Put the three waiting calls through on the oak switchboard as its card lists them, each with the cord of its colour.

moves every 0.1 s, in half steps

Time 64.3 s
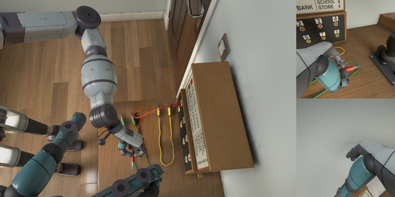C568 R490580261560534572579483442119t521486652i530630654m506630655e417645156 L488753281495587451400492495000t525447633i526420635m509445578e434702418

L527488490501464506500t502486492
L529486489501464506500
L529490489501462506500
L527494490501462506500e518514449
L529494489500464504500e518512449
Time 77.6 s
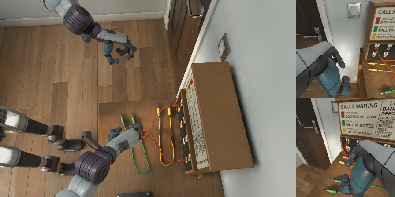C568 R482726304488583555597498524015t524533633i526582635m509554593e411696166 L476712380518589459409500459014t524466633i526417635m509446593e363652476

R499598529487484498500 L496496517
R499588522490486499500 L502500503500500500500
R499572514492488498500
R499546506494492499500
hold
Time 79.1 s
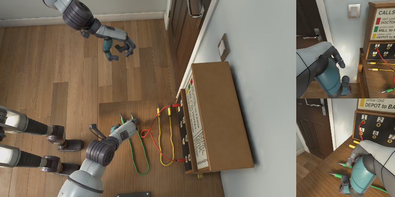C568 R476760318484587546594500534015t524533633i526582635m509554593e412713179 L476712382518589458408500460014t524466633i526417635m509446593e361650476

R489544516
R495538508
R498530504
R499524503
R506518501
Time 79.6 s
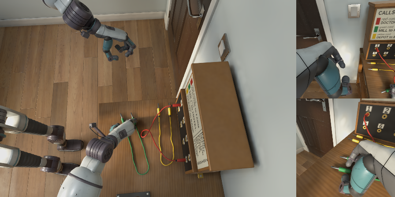C568 R474769320484588546594500533015t524533633i526582635m509554593e411717182 L476712382518589458408500460014t524466633i526417635m509446593e361650476

R511510503
R509504504
hold
hold
Rt500501500
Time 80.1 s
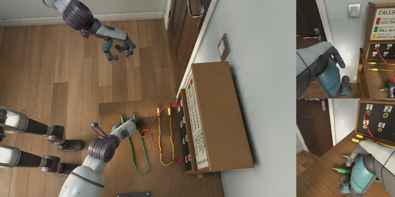C568 R476771321484588546594500533015t524533633i526582635m509554593e411718183 L476712382518589458408500460014t524466633i526417635m509446593e361650476

Ri500498500
R500502500t500505500i500495500
R500504500
Ri501495500
R500506500i500495500
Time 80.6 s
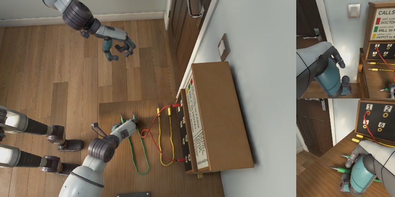C568 R476771321484588546594500533008t525537633i526577635m509554593e411718183 L476712382518589458408500460014t524466633i526417635m509446593e361650476

Ri501495500
Rt499502500i501495500
Rt499503500i501495500
Rt499504500i500495500
Rt499504501i500495500
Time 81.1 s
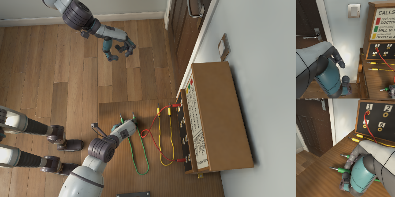C568 R476771321484588546594500533002t525540633i527570636m509554593e411718183 L476712382518589458408500460014t524466633i526417635m509446593e361650476

Rt499502499i500498498
Rt500507497i502493495m500500497
Rt501513494i503488492m500499496
Rt501514494i503487493
Rt501515494i502487493m500500496
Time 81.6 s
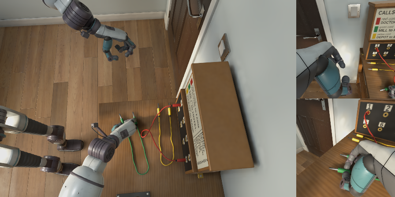C568 R476771321484588546594500533000t525541632i530568635m509553589e411718183 L476712382518589458408500460014t524466633i526417635m509446593e361650476

Rm500500496 L500500500
Ri499486492m500500496
Rm500500496
R502504499
Ri503487493m500500496
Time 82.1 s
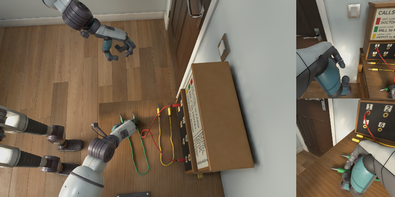C568 R476771321484588546594500533000t525541633i527568635m509554583e411718183 L475712382518589458408500460014t524466633i526417635m509446593e361650476

R502500499
R500492500m500501497
R500482500501504502500
R500472500499510503500t503512495i496489493m500501498
R496464498498518504500t504507497i495493495m500501498
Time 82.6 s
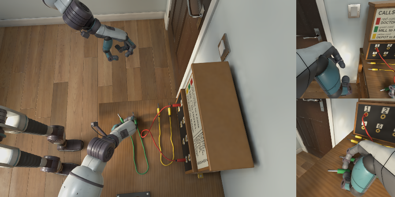C568 R476767321485587546595501530000t523542633i533568636m509555579e411718182 L476712382518589458408500460014t524466633i526417635m509446593e361650476

R490458492498526504500
R484456482497534507500t503508496i499491495
R479460470497538507500t503510495i501490494
R475464464497538507500t503512495i502489494
R473468460498538508500t503513494i503488493
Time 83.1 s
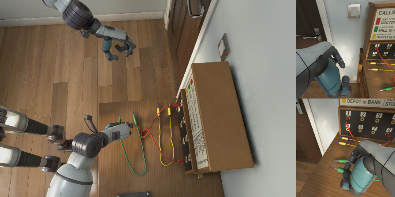C568 R472756315495588548600506500000t525542633i527569636m509556578e406722182 L476712382518589458408500460014t524466633i526417635m509446593e361650476

R479468459500538507500t503515493i503486492
R493470458500538507500
R508472460498536508500i500486491
R525474464498536508500t503514493
R537478468500538507500
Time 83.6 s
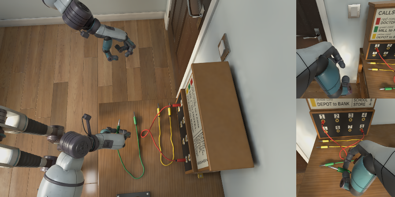C568 R472748304505587548593513466000t525542633i534568636m509556578e404724182 L476711382518589458408500460014t524466633i526417635m509446593e361650476

R544482473501538509500i496485490
R547486478502538508500
R551488480501538506500e537496529
R551488483501538506500e555472520
R553488484501538506500e562454513
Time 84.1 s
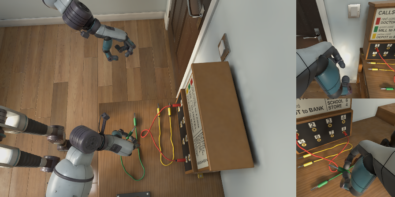C568 R485744298517587547574520436000t525542633i531568636m509556578e412723188 L476712382518589458408500460014t524466633i526417635m509446593e361650476

R553490484502538508500e561448512
R553492486504538507500e559448513
R551492487503538505500e559450515
R552492489503536505500t504515492e557448517
R554492493505536504500e555446520
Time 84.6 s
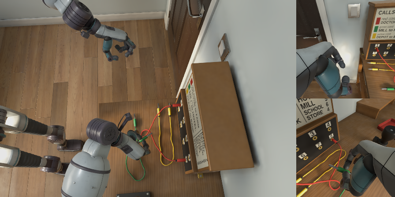C568 R500742294528586542547526416000t526542633i531568636m509556578e427709192 L476712382518589458408500460014t524466633i526417635m509446593e361650476

R555494494506538506500e552446524
R553496498506538506500e550452528
R553496498505536504500e545460531
R548498501504532502500e539466532
R540496504506526501500e533464527
